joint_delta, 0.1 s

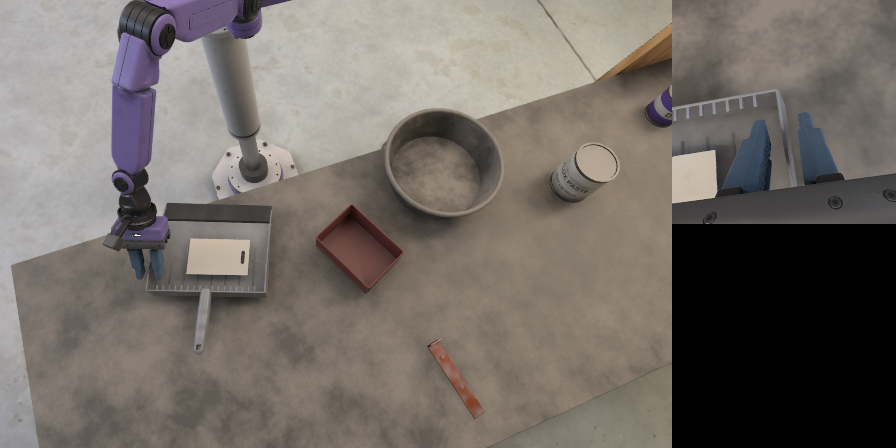R joints -17 62 55 89 87 15 73, 557 -316 893, 57 -22 -79, -36 -93 0, 28. Camera 899 -91 1848, -30 18 -94, 36 93 6

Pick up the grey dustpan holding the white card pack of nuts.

R487513533471518499481500
